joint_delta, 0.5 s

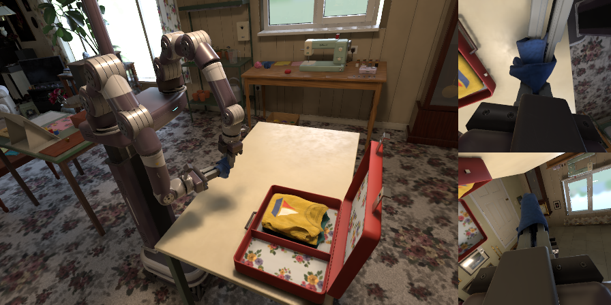R joints 15 52 85 44 -77 -87 -172, 403 -58 184, 47 88 -5, -87 48 14, 12. L joints -26 51 23 75 8 40 -100, 428 -11 183, -19 -1 -98, -86 48 16, 13. Torso joints 844. Base. Camera 854 -727 770, -42 73 -54, 89 44 -11

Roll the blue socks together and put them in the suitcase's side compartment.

L516502499497495503489498
